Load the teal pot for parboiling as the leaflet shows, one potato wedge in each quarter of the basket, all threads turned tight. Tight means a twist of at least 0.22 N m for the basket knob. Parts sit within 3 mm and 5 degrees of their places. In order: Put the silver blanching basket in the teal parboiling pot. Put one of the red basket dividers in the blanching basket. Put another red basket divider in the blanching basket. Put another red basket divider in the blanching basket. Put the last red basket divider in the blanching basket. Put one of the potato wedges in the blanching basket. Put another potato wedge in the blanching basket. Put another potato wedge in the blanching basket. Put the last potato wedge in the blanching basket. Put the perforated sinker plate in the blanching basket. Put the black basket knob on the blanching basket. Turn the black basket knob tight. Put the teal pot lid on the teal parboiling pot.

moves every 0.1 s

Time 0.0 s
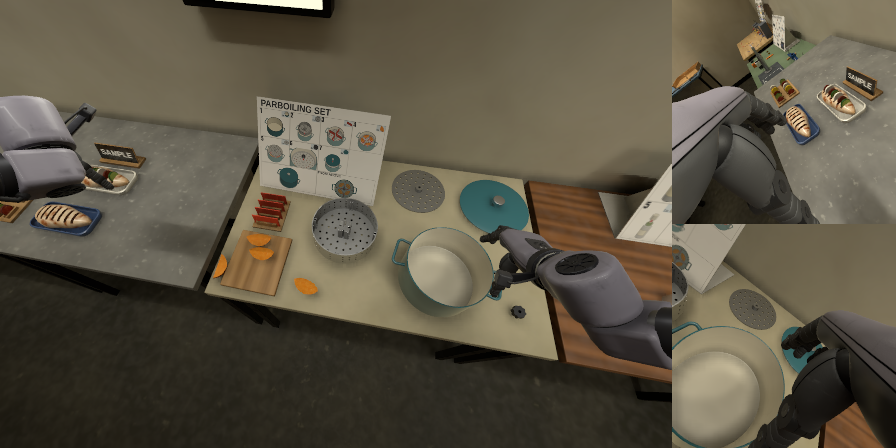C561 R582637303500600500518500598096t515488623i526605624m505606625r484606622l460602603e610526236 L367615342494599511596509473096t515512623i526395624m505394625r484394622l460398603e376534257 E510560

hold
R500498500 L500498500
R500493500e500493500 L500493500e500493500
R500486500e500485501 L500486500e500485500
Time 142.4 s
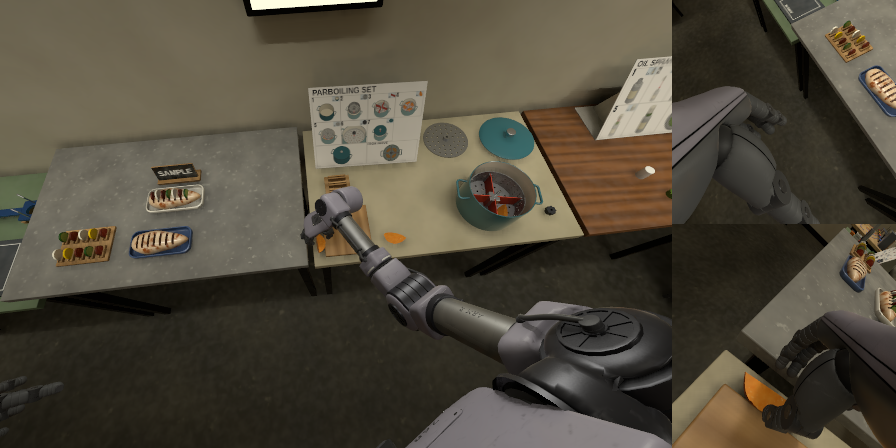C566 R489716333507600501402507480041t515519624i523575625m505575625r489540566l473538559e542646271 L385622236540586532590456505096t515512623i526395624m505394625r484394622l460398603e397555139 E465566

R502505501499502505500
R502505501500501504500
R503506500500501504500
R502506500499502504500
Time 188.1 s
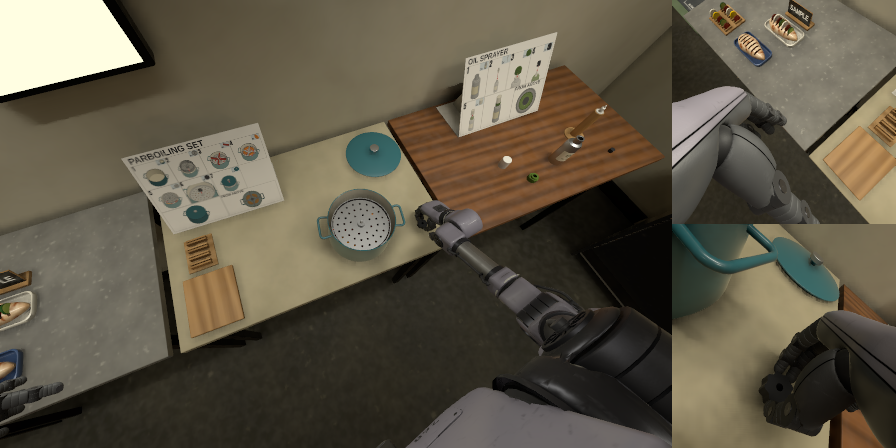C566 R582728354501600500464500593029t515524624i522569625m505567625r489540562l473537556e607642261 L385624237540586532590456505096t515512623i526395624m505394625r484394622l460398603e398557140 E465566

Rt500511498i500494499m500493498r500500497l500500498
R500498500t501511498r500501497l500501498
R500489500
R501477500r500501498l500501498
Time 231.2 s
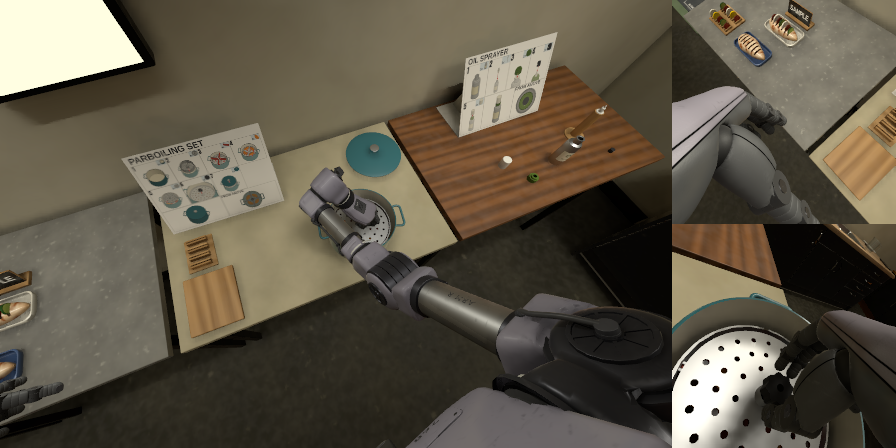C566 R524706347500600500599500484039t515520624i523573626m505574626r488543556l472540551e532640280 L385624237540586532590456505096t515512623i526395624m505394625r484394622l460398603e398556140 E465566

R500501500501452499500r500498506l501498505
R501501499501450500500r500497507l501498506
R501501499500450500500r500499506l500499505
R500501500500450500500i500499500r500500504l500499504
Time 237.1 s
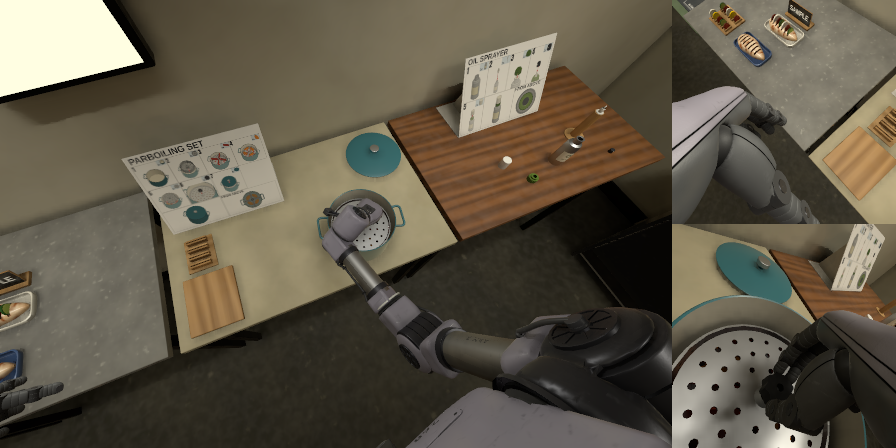C566 R524707347501600501559499581027t513525624i522567625m505566625r488543555l472540551e547653254 L385624237540586532590456505096t515512623i526395624m505394625r484394622l460398603e398557140 E465566

R500509496499518500500
R500509497499518500500
R500509496498518500500
R500509496498518500500
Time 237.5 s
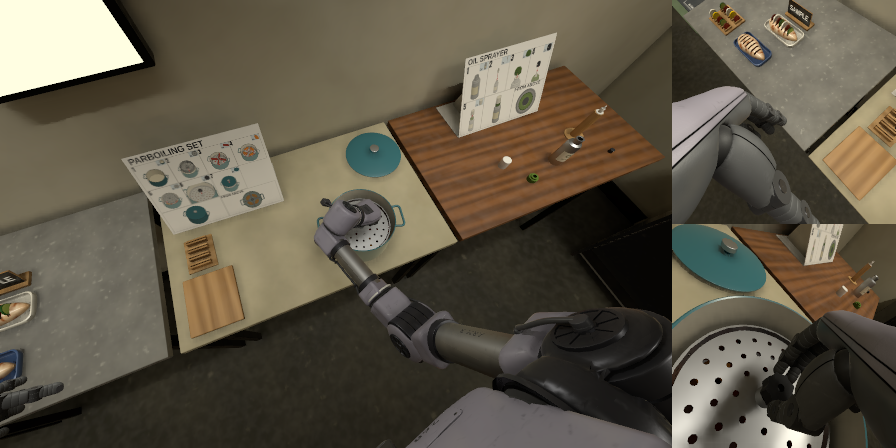C566 R523707347501600500578499563027t511525624i522567625m505566625r488543555l472540551e542651259 L385624237540586532590456505096t515512623i526395624m505394625r484394622l460398603e398557140 E465566

R500509496499517500500
R501509496499511500500
hold
hold
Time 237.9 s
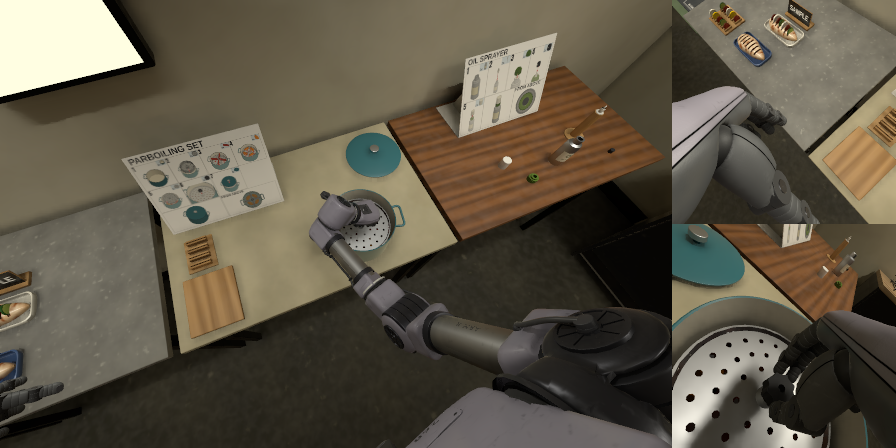C566 R523707347501600500586499550027t510525624i522566625m505567625r488543555l472540551e540649262 L385624237540586532590456505096t515512623i526395624m505394625r484394622l460398603e398557140 E465566

R500509495499507500500
R500509496499514500500
R500509496499517501500
R500509495499517501500
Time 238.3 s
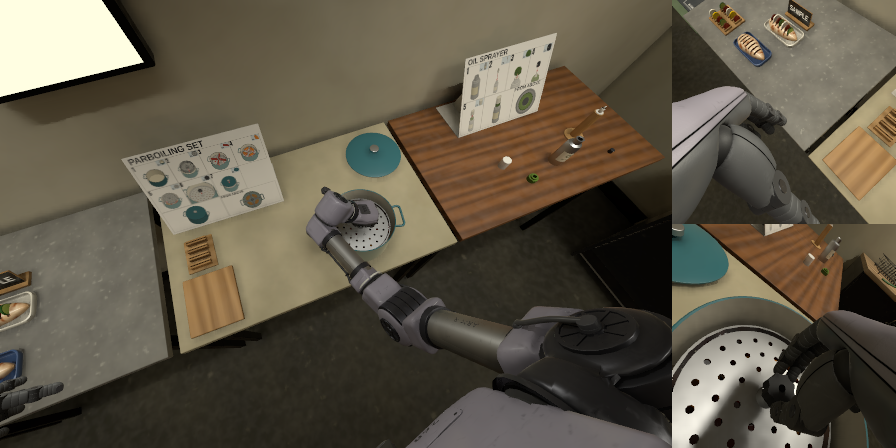C566 R523707347500600500593499536026t508525623i522566625m505567625r488543555l472540551e538648266 L385624237540586532590456505096t515512623i526395624m505394625r484394622l460398603e398557140 E465566

R500509495499517500500
R500509496499517500500
hold
R500509495498504501500
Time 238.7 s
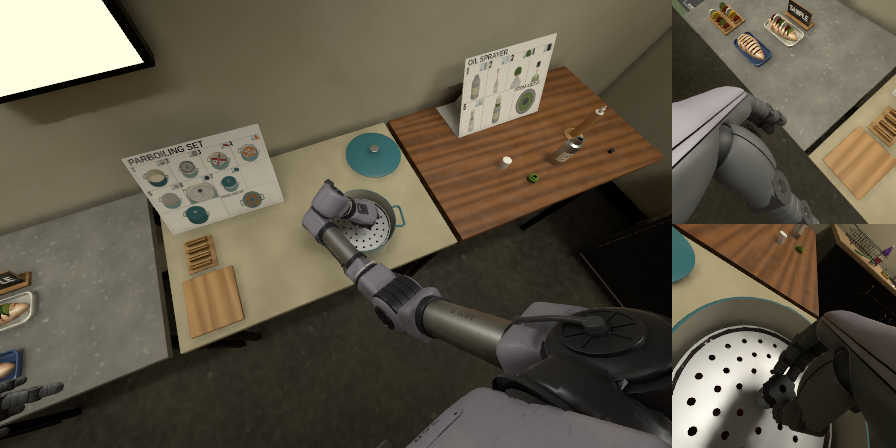C566 R524707347501600501598499517026t506526623i522566625m505567625r488543555l472540551e535645271 L385624237540586532590456505096t515512623i526395624m505394625r484394622l460398603e398557140 E465566

Rt515538485
hold
hold
R500509494499496500500
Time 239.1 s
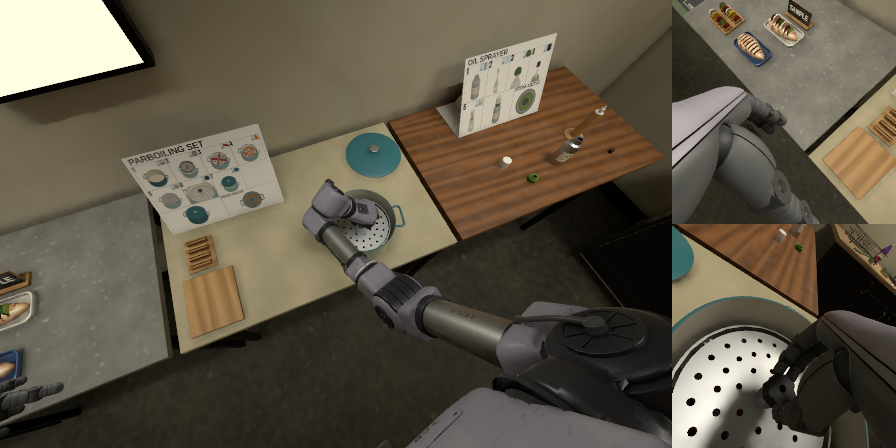C566 R524707347500600500599500517026t507525623i522566625m505567625r488543555l472540551e535645271 L385624237540586532590456505096t515512623i526395624m505394625r484394622l460398603e398557140 E465566

R500509494499490500500t516538484
R500509494499488501500t511538485m500481492
R500509494499488501500
R500509494499492500500
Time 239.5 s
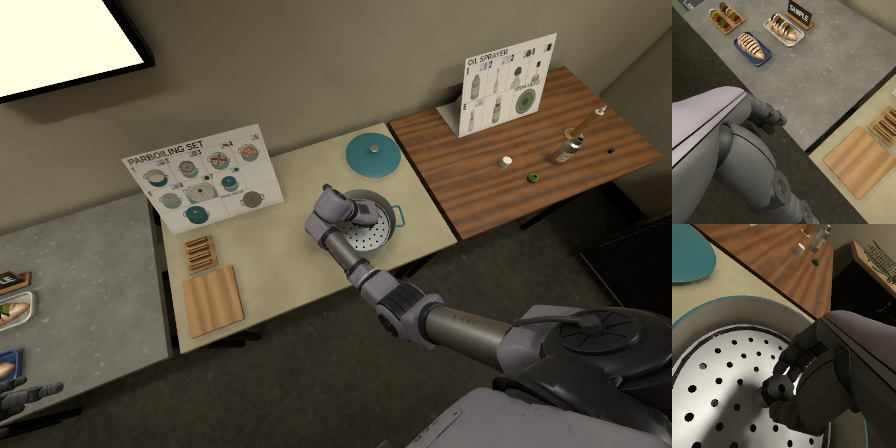C566 R524707347500600500594500533026t510525624i522566625m505567625r488543555l472540551e537647267 L385624237540586532590456505096t515512623i526395624m505394625r484394622l460398603e398557140 E465566

hold
hold
R500501498500500500500
hold
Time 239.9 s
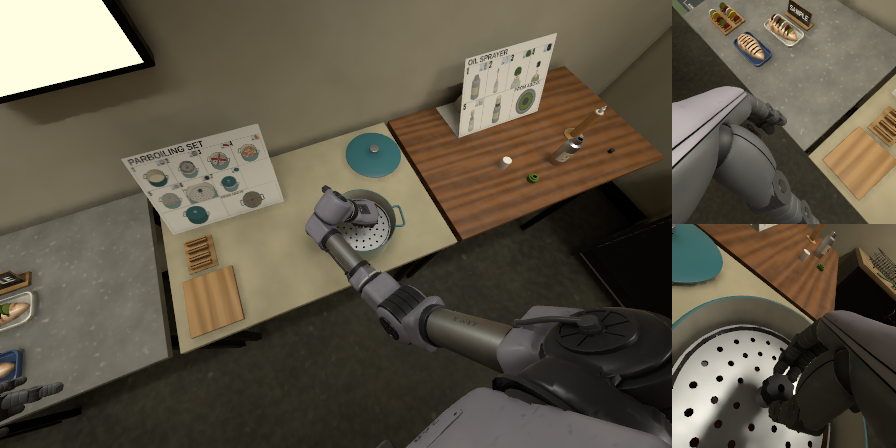C566 R524707347501600500593499536027t510525624i522567625m505567625r488543555l472540551e537648266 L385624237540586532590456505096t515512623i526395624m505394625r484394622l460398603e398557140 E465566

hold
hold
R500500500
hold
hold
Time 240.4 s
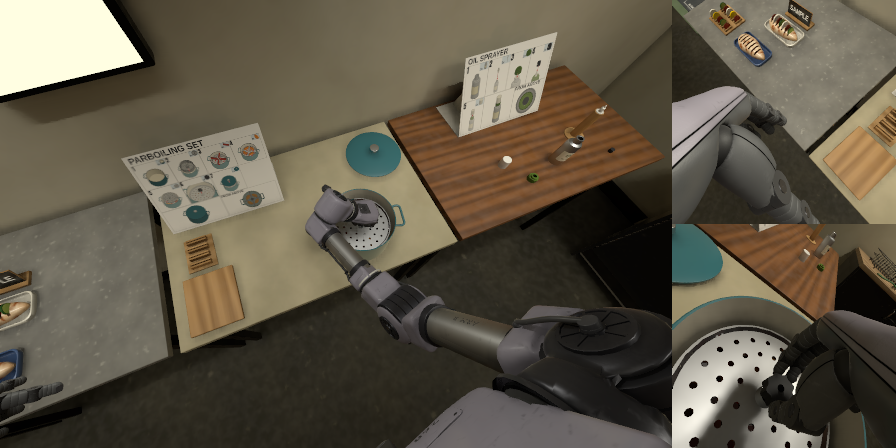C566 R524706347501600500593499536027t510525624i522567625m505567625r488543555l472540551e537648266 L385623237540586532590456505096t515512623i526395624m505394625r484394622l460398603e398556140 E465566

hold
Rt507536486i498481493m500482492
Rt503518495i499490497m500491497
Rt500499500i500500501m500499500
Ri500501500m500501500
hold
Rt500501500i500501500m500501500
Rt500499500i500501500m500501500
Rt501495500i500505500m500505500r500499501l500500501
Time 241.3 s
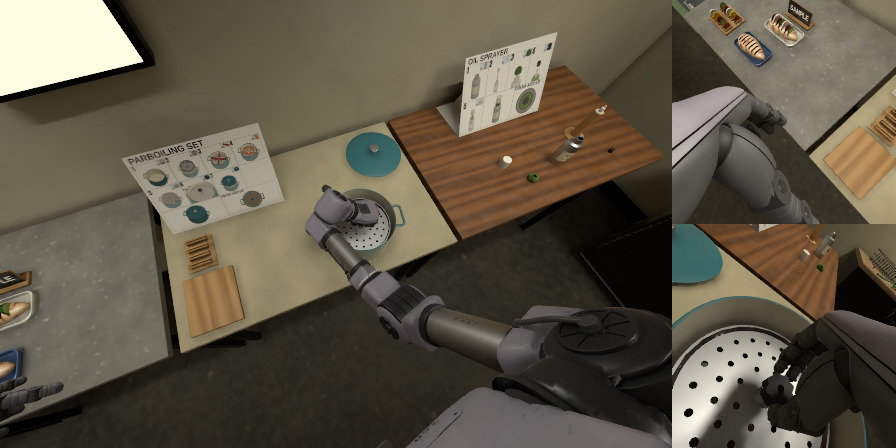C566 R524706347501600500593499535032t510522624i522569626m505569625r488543555l472540551e537648266 L385623237540586532590456505096t515512623i526395624m505394625r484394622l460398603e398556140 E465566

Rt503492500i501509500m500510500r500499505l500499504
Rt504495500i501507500m500508500r500497506l500499504
Ri500503500m500503500r500497507l500499504
Rt502501501m500499500r500499505l500499504
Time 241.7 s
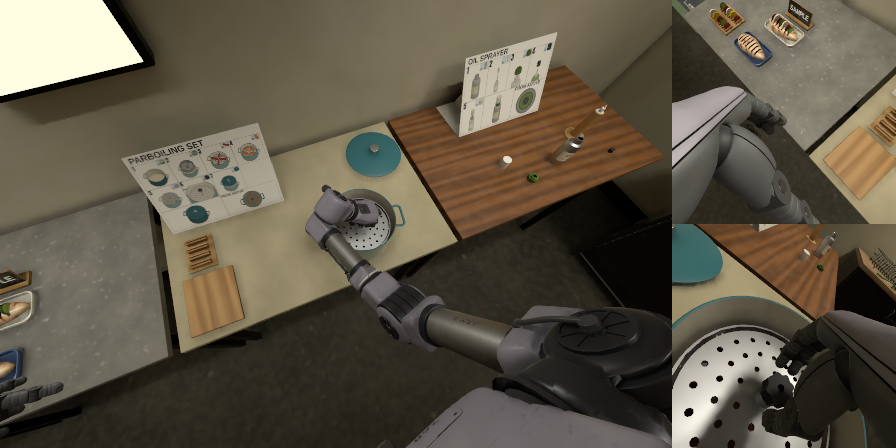C566 R524706347501600500593499536047t514516624i523577626m505578625r489540562l473539555e537648266 L385623237540586532590456505096t515512623i526395624m505394625r484394622l460398603e398556140 E465566

Ri500499500r500500504
R500503498t501501500l500499503
R500507496
R500507496499500500500
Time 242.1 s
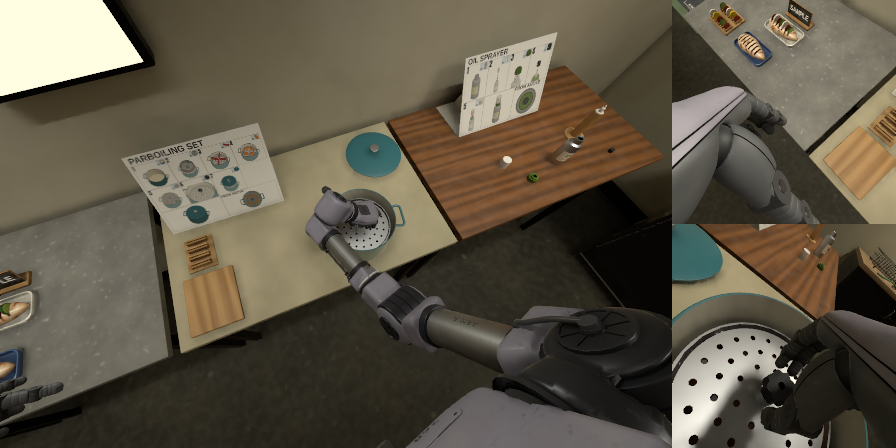C566 R524708346501600500593499535044t515517624i523576626m505577625r489540566l473538559e538648266 L385624237540586532590456505096t515512623i526395624m505394625r484394622l460398603e398556140 E465566

R500502499
R500496502
R500494502
R500495502
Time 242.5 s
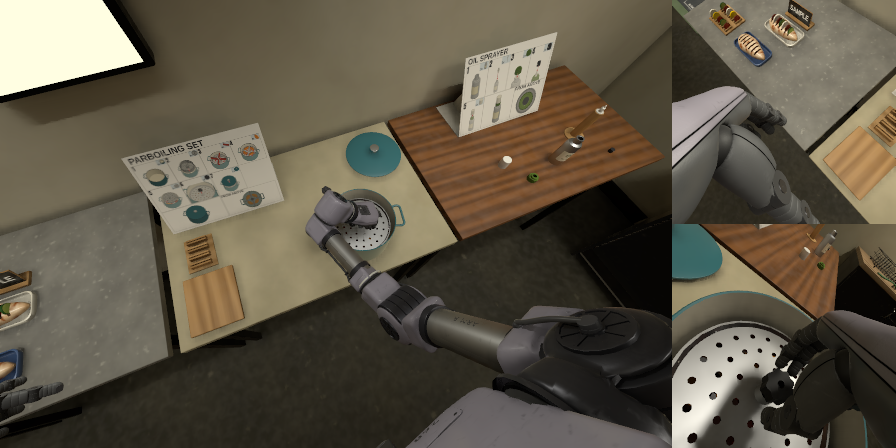C566 R524707346501600499593500536044t515517624i523576626m505577625r489540566l473538560e537648266 L385624237540586532590456505096t515512623i526395624m505394625r484394622l460398603e398556140 E465566

R500495502
R500496502
R500498501
hold
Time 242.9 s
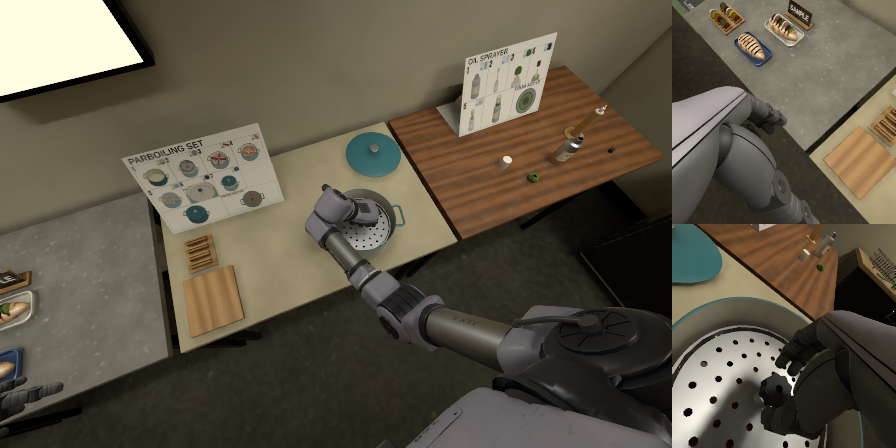C566 R524706347501600499593500535044t515517624i523576626m505577625r489540566l473538560e537648267 L385624237540586532590456505096t515512623i526395624m505394625r484394622l460398603e398557140 E465566

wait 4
R500501500
hold
hold
R500500500i500499500
R500502499t500501500i500498500m500499500
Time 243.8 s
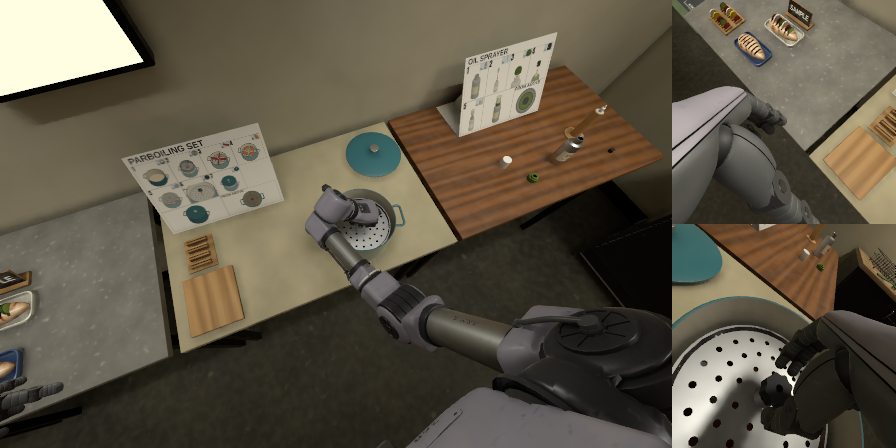C566 R524706347501600499593500535044t515517624i523576626m505576625r489540566l473538560e537648267 L385624237540586532590456505096t515512623i526395624m505394625r484394622l460398603e398556140 E465566

R499503499t500506499i500496499m500497499l500500499
Rt500501500i500499500m500499500l500499500
Rt500502500i500499500m500499500
Rt500499500i500501500
hold
Rt500501500i500498500m500499500l500501500
Rt500504500i500495500m500495500
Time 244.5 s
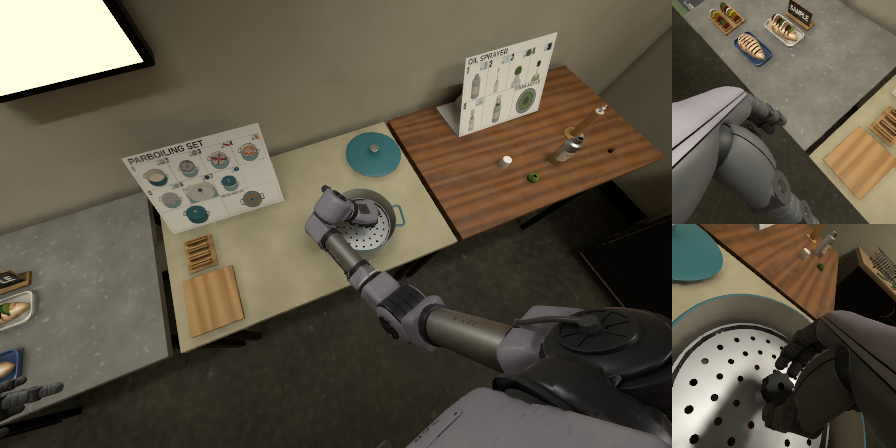C566 R523707347501600499593500536039t515520624i523574625m505574625r489540566l473537560e537648267 L385624237540586532590456505096t515512623i526395624m505394625r484394622l460398603e398556140 E465566

hold
Rt500503500i500495500m500495500
Rt500503500i500500499m500495500
Rt500499500i500499500m500499500
Rt501509498i500494499m500496498r500500499l500500499
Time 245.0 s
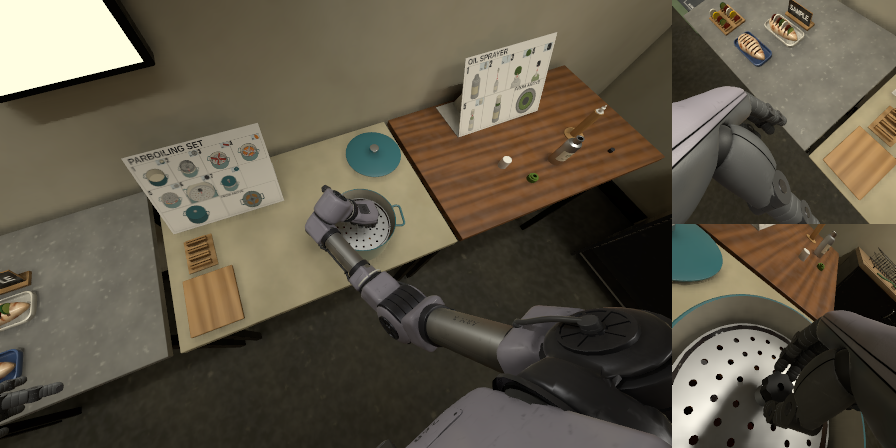C566 R523707347501600499593500536032t515523624i523570625m505569626r489540566l473538560e537648267 L385624237540586532590456505096t515512623i526395624m505394625r484394622l460398603e398557140 E465566

Rt502519495i499489498m500491496r500500497l500500497
hold
R500500500t502518495i499489497m500491497r500500497l500500498
Rr500500497l500500498
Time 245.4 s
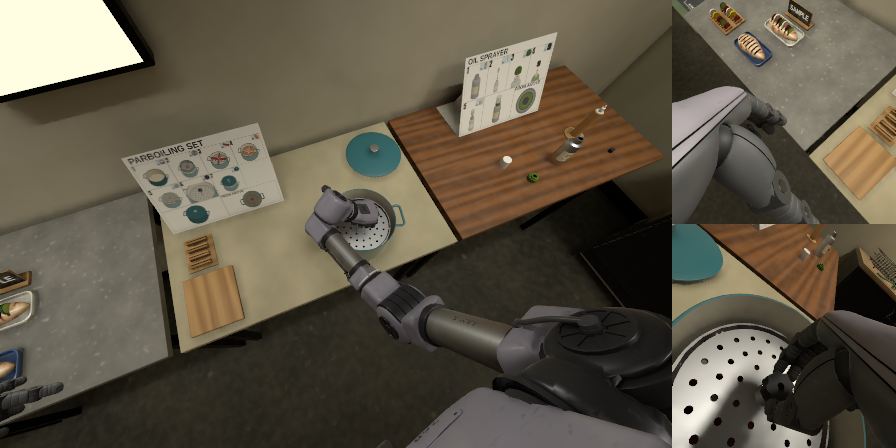C566 R523707347501600499593500536028t515525624i522569625m505568625r489540562l473538557e537648267 L385624237540586532590456505096t515512623i526395624m505394625r484394622l460398603e398557140 E465566

Rl500500498
Rt502519495m500491497r500500497l500500498
hold
R500498500t502520495i499488497m500490497r500501497l500501498
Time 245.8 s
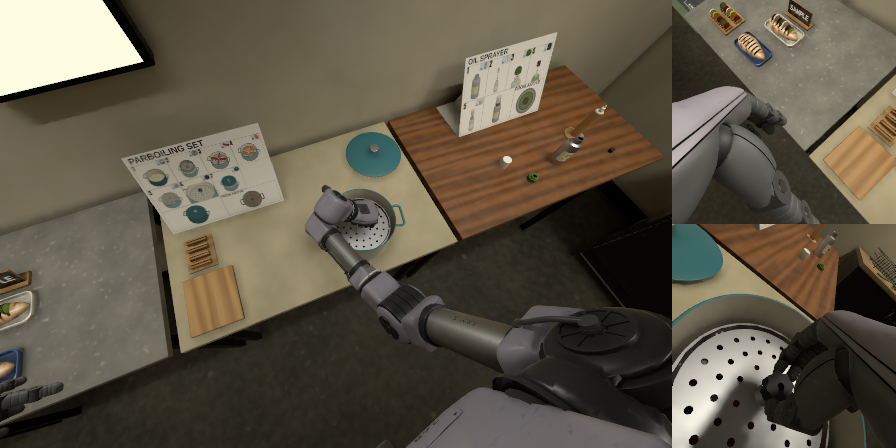C566 R523707347501600499593500536028t515525624i522569625m505568625r489540559l473538554e537648267 L385624237540586532590456505096t515512623i526395624m505394625r484394622l460398603e398557140 E465566

R500496500t502521494l500501498
R500496500t502522493i499487496m500489496l500501498
R500496501t503525492i499486496m500488495r500501499l500501498
R500496502501498500500t503526491i499485496m500487495
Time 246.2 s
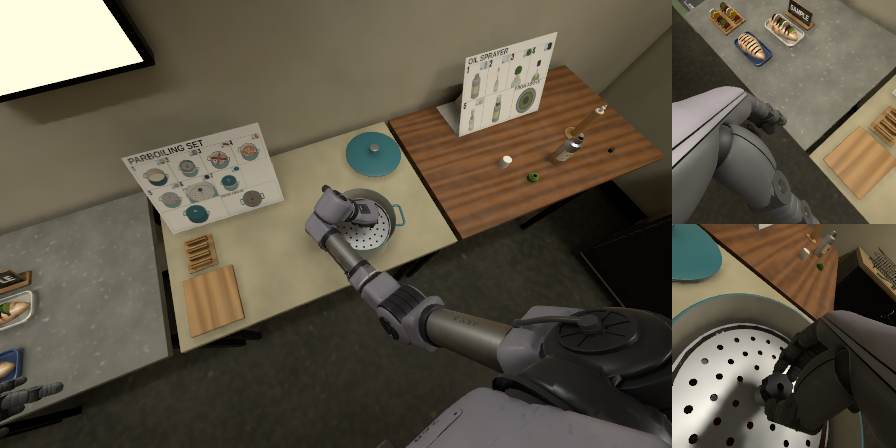C566 R523706347501600499593500536028t515525624i522569625m505568625r488542557l472539552e537648266 L385623237540586532590456505096t515512623i526395624m505394625r484394622l460398603e398556140 E465566

R500496502501495500500r500501499l500501499
R500497501500494500500r500501499
R499497501500494500500
R499497501500494500500
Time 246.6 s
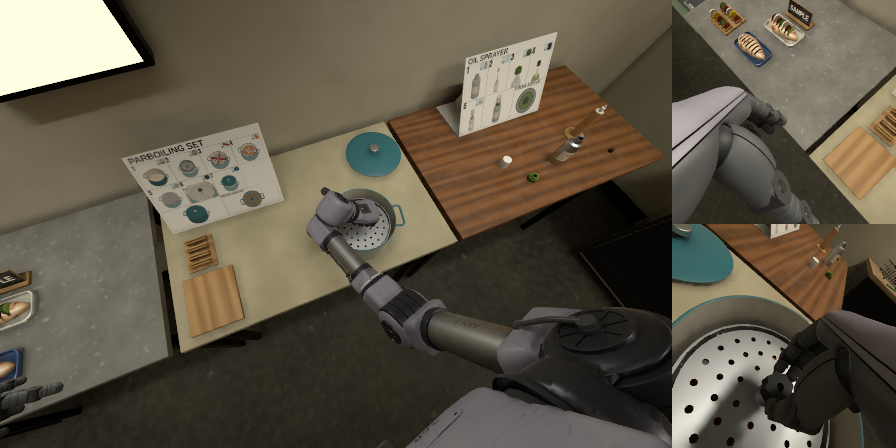C566 R523706347501600499590500544028t515526624i522569625m505568625r488543556l472540551e538648265 L385623237540586532590456505096t515512623i526395624m505394625r484394622l460398603e398556140 E465566

R500497501500494500500
R501498501500493500500
R500497501500493500500
R500497501500494500500
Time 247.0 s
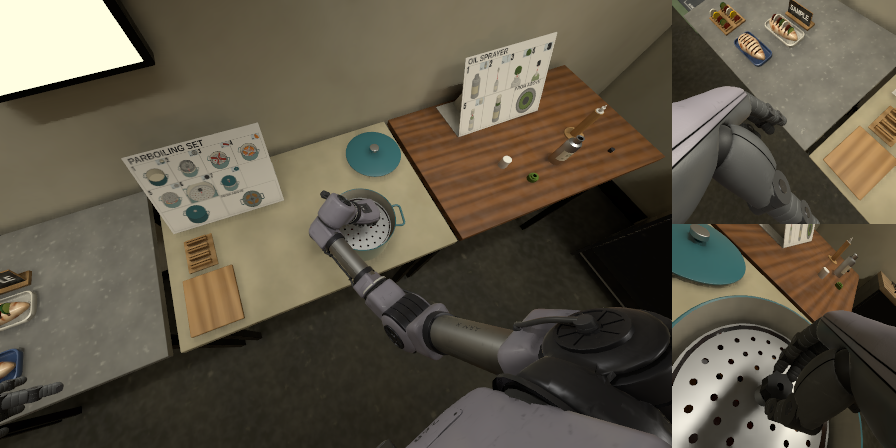C566 R523706347501600499585500553028t515526624i522569625m505568625r488543555l472540551e540649262 L385623237540586532590456505096t515512623i526395624m505394625r484394622l460398603e398556140 E465566

R500498501500494501500
hold
hold
R499499501
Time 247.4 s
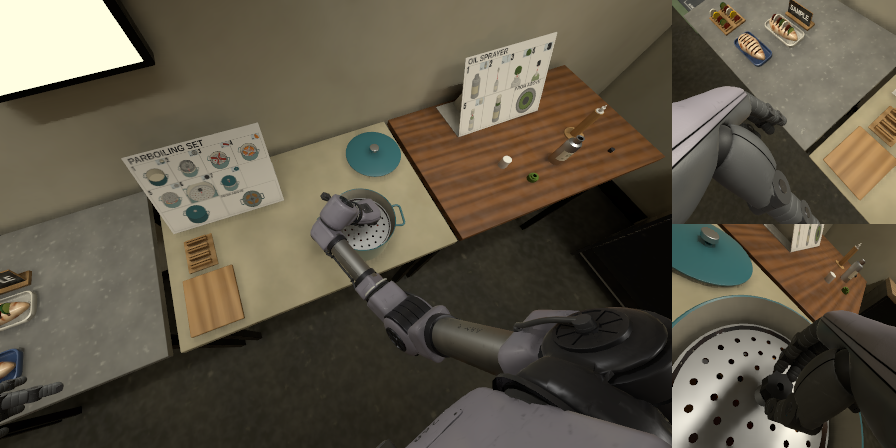C566 R524706347500600499583501556028t515526624i522569625m505568625r488543555l472540551e541650261 L385623237540586532590456505096t515512623i526395624m505394625r484394622l460398603e398556140 E465566

R499501501
R500501501
R500501500
R500502500
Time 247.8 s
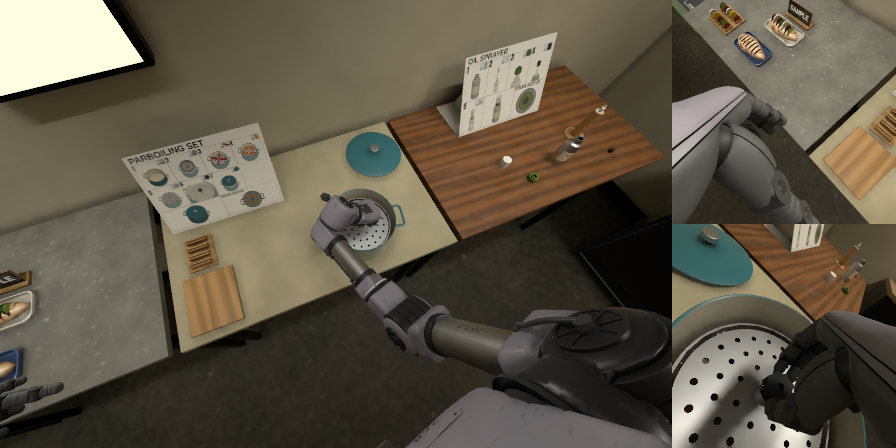C566 R523707347500600499583500556028t515526624i522569625m505568625r488543555l472540551e541650261 L385624237540586532590456505096t515512623i526395624m505394625r484394622l460398603e398557140 E465566

hold
R500501500500500500500
hold
Rt502520494i499489497m500491496
Rt501507499i500496499m500497499
Rt500499500i500501500m500501500
hold
Ri500501500m500501500
Rt500499500i500501500m500501500
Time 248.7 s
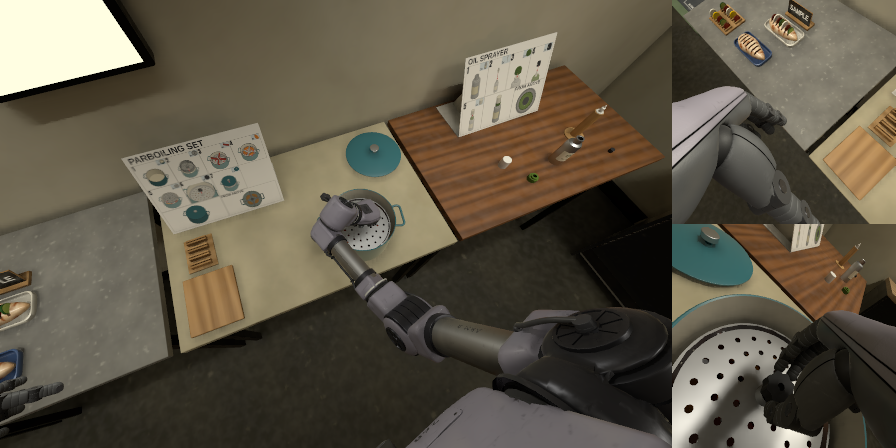C566 R523707347500600499583500556032t515523624i523571625m505570625r488543555l472540551e541650261 L385624237540586532590456505096t515512623i526395624m505394625r484394622l460398603e398557140 E465566

Rt500498500i500503500m500503500
Rt500493500i501506500m500507500r500499503l500499502
Rt500491500i501509500m500510500r500499505l500499504
Rr500499506l500499504
